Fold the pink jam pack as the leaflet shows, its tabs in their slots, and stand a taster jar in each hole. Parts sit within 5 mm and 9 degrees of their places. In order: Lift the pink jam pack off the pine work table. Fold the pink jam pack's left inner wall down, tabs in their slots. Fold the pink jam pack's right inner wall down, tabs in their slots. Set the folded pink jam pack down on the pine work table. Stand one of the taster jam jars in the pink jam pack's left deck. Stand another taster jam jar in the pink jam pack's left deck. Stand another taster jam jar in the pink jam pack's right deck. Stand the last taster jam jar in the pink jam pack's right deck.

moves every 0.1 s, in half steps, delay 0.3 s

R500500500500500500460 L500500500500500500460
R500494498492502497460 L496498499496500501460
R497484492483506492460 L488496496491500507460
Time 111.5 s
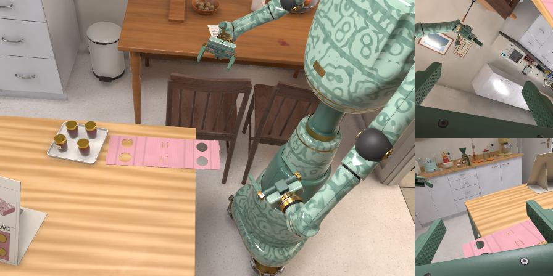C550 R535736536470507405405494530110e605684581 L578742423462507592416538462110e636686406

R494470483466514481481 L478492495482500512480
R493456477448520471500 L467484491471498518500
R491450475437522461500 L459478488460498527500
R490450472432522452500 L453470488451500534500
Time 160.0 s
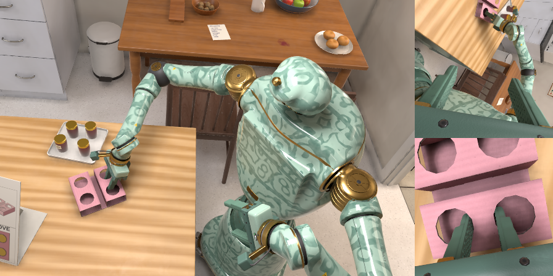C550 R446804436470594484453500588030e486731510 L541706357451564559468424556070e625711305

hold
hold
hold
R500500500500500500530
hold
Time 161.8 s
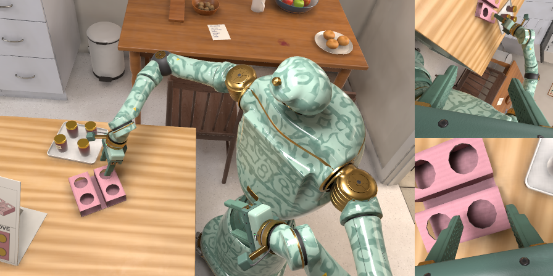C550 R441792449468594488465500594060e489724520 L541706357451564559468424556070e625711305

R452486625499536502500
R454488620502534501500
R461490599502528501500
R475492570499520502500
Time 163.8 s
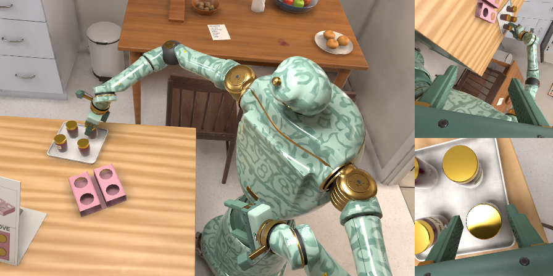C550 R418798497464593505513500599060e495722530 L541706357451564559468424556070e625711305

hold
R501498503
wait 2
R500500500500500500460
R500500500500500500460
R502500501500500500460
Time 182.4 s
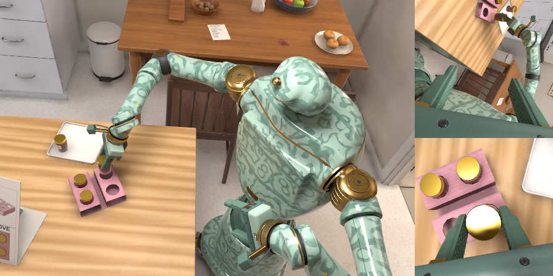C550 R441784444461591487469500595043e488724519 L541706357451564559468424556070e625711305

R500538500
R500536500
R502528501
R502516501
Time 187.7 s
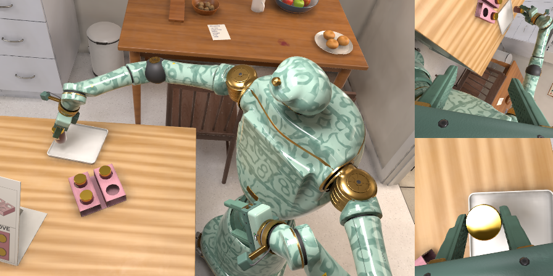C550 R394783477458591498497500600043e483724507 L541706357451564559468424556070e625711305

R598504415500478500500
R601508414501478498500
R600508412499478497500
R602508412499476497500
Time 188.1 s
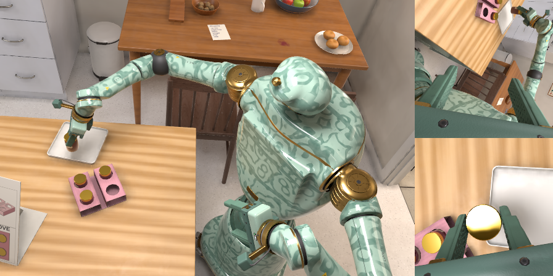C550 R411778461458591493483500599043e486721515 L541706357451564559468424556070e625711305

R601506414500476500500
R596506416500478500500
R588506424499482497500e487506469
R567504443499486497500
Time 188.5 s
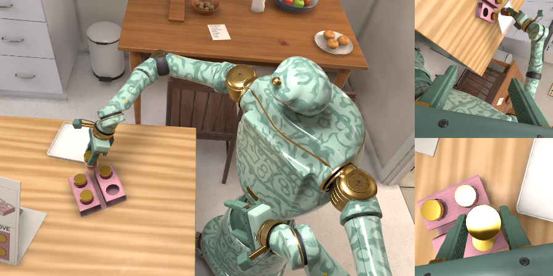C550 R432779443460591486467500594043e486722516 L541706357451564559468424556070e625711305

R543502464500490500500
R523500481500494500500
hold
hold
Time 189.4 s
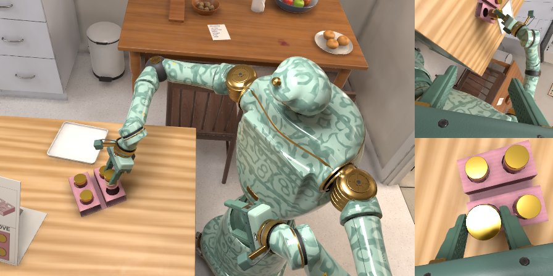C550 R450780428463591481455500589043e484724509 L541706357451564559468424556070e625711305

R500536500
R500536500
R502540501
R502538501
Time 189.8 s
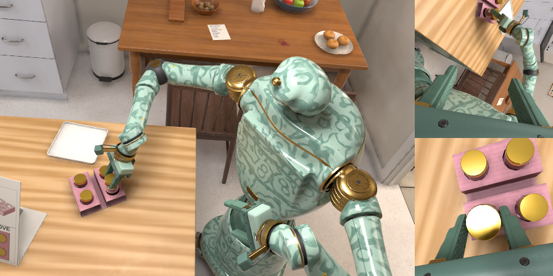C550 R450788428463591481455500589043e484728509 L541706357451564559468424556070e625711305

R502528501
R500514500
R502504501
R502500501
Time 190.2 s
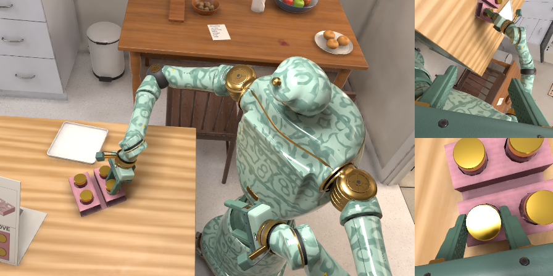C550 R450797428463591481455500589043e485732508 L541706357451564559468424556070e625711305

hold
hold
R500500500500500500517
hold
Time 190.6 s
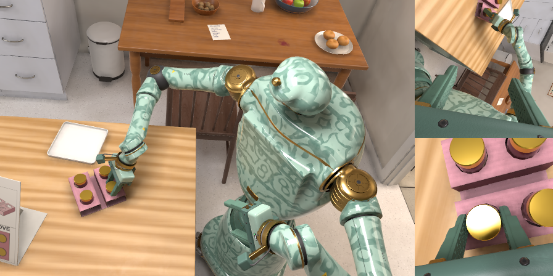C550 R450799428463591481455500589043e485733507 L541706357451564559468424556070e625711305

hold
hold
R502490501
R502478501
R497458507
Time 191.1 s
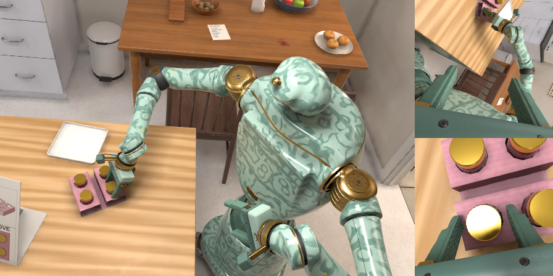C550 R450799428463591481455500589060e485733507 L541706357451564559468424556070e625711305

R493438517
R485426535
R475426559
R468430576
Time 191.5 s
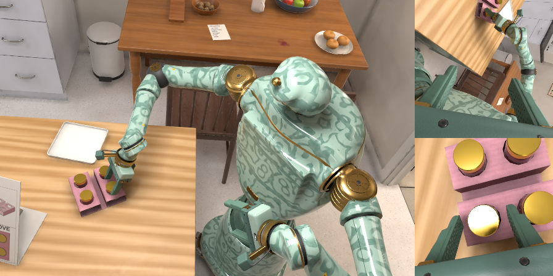C550 R449793429463591481455500589060e485731508 L541706357451564559468424556070e625711305

R465438583
R470452572
R478466554
R488480530
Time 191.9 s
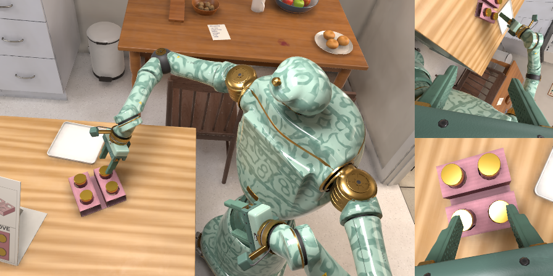C550 R444777441463591481455500589060e488722519 L541706357451564559468424556070e625711305

R495492513
hold
R500500500
hold
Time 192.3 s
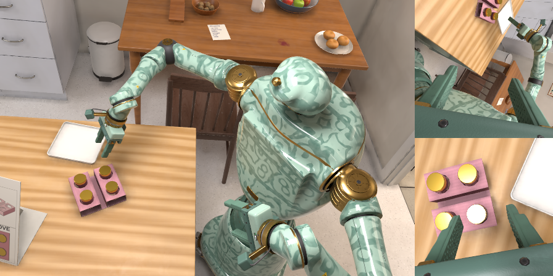C550 R440771451463591481454500589060e492717527 L541706357451564559468424556070e625711305

hold
hold
hold
hold
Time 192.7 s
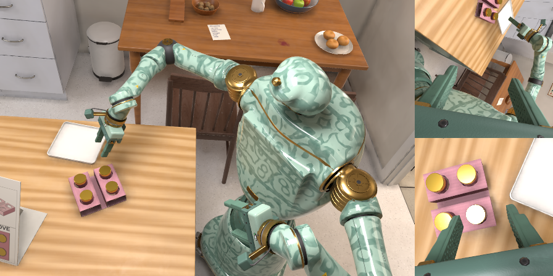C550 R439771451463591481455500589060e492717527 L541706357451564559468424556070e625711305

hold
hold
hold
hold
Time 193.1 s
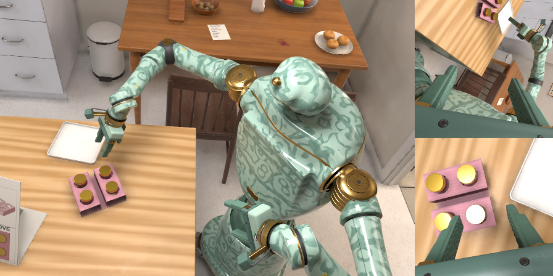C550 R439771451463591481455500589060e492717527 L541706357451564559468424556070e625711305

done
